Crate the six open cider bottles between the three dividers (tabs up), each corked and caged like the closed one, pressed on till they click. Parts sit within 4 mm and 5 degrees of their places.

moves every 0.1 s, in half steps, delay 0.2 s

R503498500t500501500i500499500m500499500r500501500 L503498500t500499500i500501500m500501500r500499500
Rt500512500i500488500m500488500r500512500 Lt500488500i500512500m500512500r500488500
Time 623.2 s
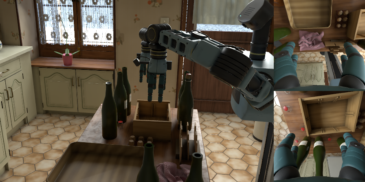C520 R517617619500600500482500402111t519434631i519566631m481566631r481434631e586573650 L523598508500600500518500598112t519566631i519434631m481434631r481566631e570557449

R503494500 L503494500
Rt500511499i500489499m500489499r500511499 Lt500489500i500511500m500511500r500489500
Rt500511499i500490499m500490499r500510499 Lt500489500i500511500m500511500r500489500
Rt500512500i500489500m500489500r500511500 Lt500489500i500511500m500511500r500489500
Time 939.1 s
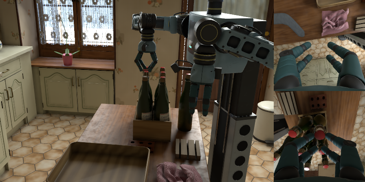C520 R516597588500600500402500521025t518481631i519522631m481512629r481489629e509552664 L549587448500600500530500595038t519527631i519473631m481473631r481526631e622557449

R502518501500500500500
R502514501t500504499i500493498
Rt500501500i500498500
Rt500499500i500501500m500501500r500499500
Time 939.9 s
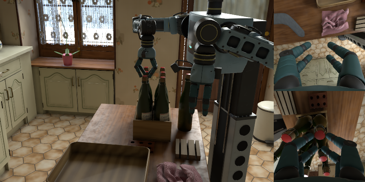C520 R516604588500600500402500521028t518479631i519524632m481513629r481487629e510555664 L549587448500600500530500595038t519527631i519473631m481473631r481526631e622557449

Ri500499500m500507501r500493501
Ri500498500m500506501r500494501
Rm500504501r500496501
hold
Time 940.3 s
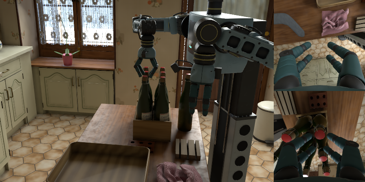C520 R516604588500600500402500521033t518475631i519525631m481519630r481481630e510555664 L549587448500600500530500595038t519527631i519473631m481473631r481526631e622557449

Rm500502501r500498501
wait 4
R502502504
hold
hold
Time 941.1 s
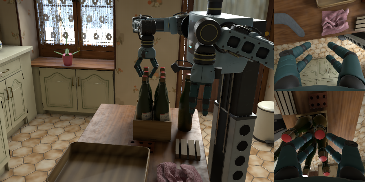C520 R516604588500600500402500521032t518475631i519524631m481524631r481476631e510555664 L549587448500600500530500595038t519527631i519473631m481473631r481526631e622557449

hold
R500484503
R500472503t500505500i500496500m500495500r500505500
R499474502
Rt500505500i500496500m500495500r500505500
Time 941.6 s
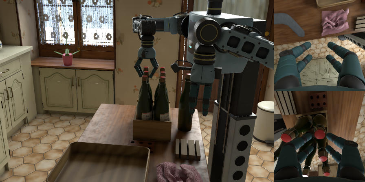C520 R516603589500600500402500521032t518475631i519524631m481524631r481476631e510555665 L549587448500600500530500595038t519527631i519473631m481473631r481526631e622557449

Rt500505500i500496500m500495500r500505500
Rt500505500i500496500m500495500r500505500
Rt500505500i500496500m500495500r500505500
Rt500505500i500496500m500495500r500505500
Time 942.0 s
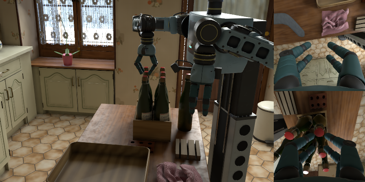C520 R516600589500600500402500521021t518482631i519520631m481518631r481482631e510553664 L549587448500600500530500595038t519527631i519473631m481473631r481526631e622557449

Rt500505500i500496500m500495500r500505500
Rt500504500i500496500m500496500r500504500
Ri500496500m500497500r500503500
Ri500496500
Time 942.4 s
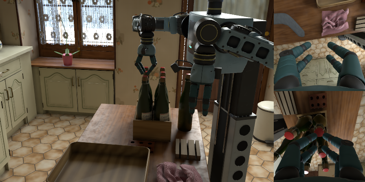C520 R515600589500600500402500521010t518488631i519515631m481513631r481487631e510553664 L549587448500600500530500595038t519527631i519473631m481473631r481526631e622557449

Rt500503499i500496499m500495498r500506498
R503500502t501500500i500498500m500499500r500501500
R503508502t500499500r500499500
R503516502
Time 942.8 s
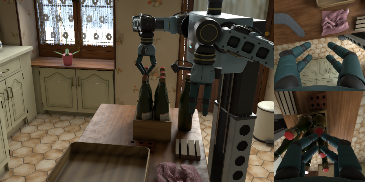C520 R515600589500600500402500521002t518492631i519510630m481508630r481492631e510553664 L549587448500600500530500595038t519527631i519473631m481473631r481526631e622557449

R500520503
R500520503m500501500
R500526503t500500501i500500501
R500530503t500501500i500497499m500495498r500505498
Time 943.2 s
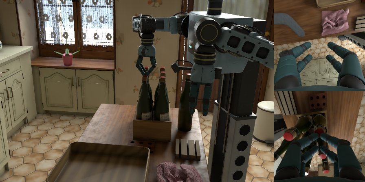C520 R516601589500600500402500521003t518490630i519510630m481509631r481490631e510554665 L550587448500600500530500595038t519527631i519473631m481473631r481526631e622557449

R500532503t500506498i500489496m500488495r500512495
R499534502t500510496i500482492m500482491r500518491
Rt500514494i500476489m500479488r500521488
R495528504t500513494i500478489m500477486r500523486
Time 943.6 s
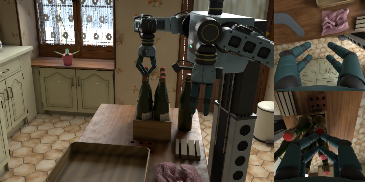C520 R516602589499600498402499522003t518491629i519511630m481506630r481493630e511554665 L550587448499600500530500595038t519527631i519473631m481473631r481526631e622556449

R494518505i500478488m500476485r500524485
R494506505t501513494
R495494504m500476484
R496484502m500477485e493484490
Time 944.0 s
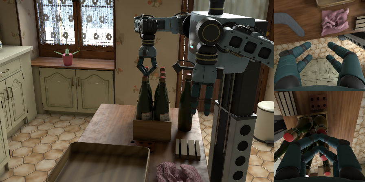C520 R517603588499600498402500521000t518494627i519505627m481505629r481495629e511555666 L550587448499600500530500595038t519527631i519473631m481473631r481526631e622557449

R499482502t500506497i500488493m500486491r500515491
Rt500493501i500505500m500504499r500496499
Rt500483503i500518503m500517502r500483502
Rt500484503i500519503m500518502r500482502
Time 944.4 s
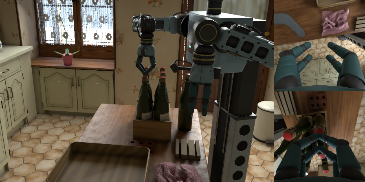C520 R515601589500600500402500521000t519494628i519504628m481505629r481495629e510553665 L549587448500600500530500595038t519527631i519473631m481473631r481526631e622556449

hold
hold
hold
hold
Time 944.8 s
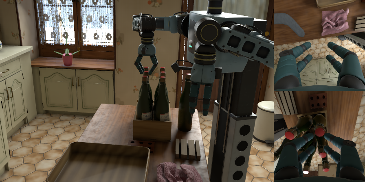C520 R516600589500600500402500521027t519477631i519521631m481521631r481479631e510553664 L549587448500600500530500595038t519527631i519473631m481473631r481526631e622556449

R503508502
R503518502
R500522503
R500520503
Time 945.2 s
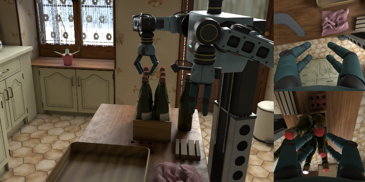C520 R516600589500600500402500521031t519476631i519524631m481524631r481476631e510553664 L549587448500600500530500595038t519527631i519473631m481473631r481526631e622556449

R500514503
hold
hold
hold
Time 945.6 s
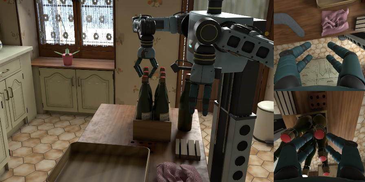C520 R515604589500600500402500521031t519476631i519524631m481524631r481476631e510554665 L549587448500600500530500595038t519527631i519473631m481473631r481526631e622556449

Rt500505500i500496500m500495500r500505500
hold
Rt500505500i500496500m500495500r500505500
Rt500500499i500501500m500495500r500505500
Rt500503499i500496499m500497499r500503499
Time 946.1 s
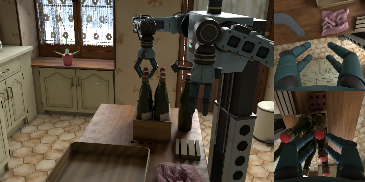C520 R516604589500600500402500521026t519479631i519522631m481521631r481479631e510555665 L549587448500600500530500595038t519527631i519473631m481473631r481526631e622556449

Rt500506498i500492498m500495498r500505498
hold
R502496501
R502492501
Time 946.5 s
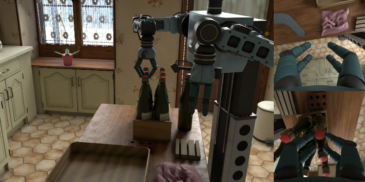C520 R516604589500600500402500521025t519480631i519521631m481516630r481484630e510555665 L549587448500600500530500595038t519527631i519473631m481473631r481526631e622556449

R502488501r500501500
R500486503
R503488502
hold
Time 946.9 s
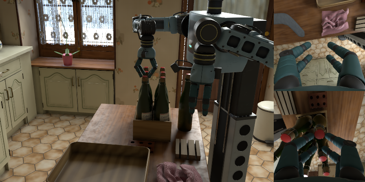C520 R516603589500600500402500521023t519481631i519521631m481514629r481487629e510554665 L549587448500600500530500595038t519527631i519473631m481473631r481526631e622556449

Rt500502500m500499500r500501500
R500500503t500502500i500498500m500498500r500502500
hold
R500496503
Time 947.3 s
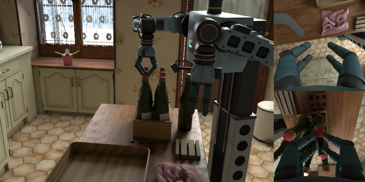C520 R516602589500600500402500521013t519486630i519515630m481513629r481487629e510554665 L549587448500600500530500595038t519527631i519473631m481473631r481526631e622556449

R501482508t500496501i500503501m500504501r500495501
R497464518t500488501i500512501m500514502r500486502
R491452543t500482501i500518501m500520502r500480502
R486448571m500517501r500483501
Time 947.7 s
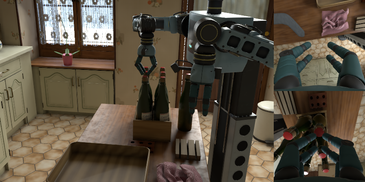C520 R515600589500600500402500521015t519484630i519516630m481514630r481486630e510553665 L549587448500600500530500595038t519527631i519473631m481473631r481526631e622556449

R481446595t500492500
R478446607
R477448609i500502500
R478452603
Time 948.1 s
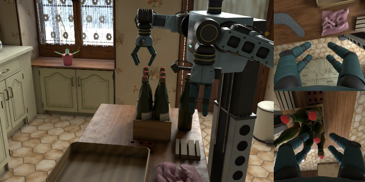C520 R512589604500600499402500521048t519468631i519532631m481532631r481468631e523548679 L549587448500600500530500595038t519527631i519473631m481473631r481526631e622556449

R483462586
R486472564
R493484537
R498492516
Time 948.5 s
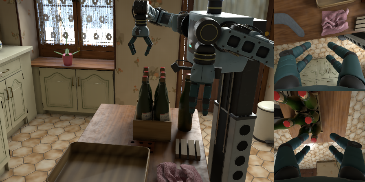C520 R508582620500600499402500521049t519467631i519533631m481533631r481467631e537546688 L549587448500600500530500595038t519527631i519473631m481473631r481526631e622556449

hold
hold
hold
hold
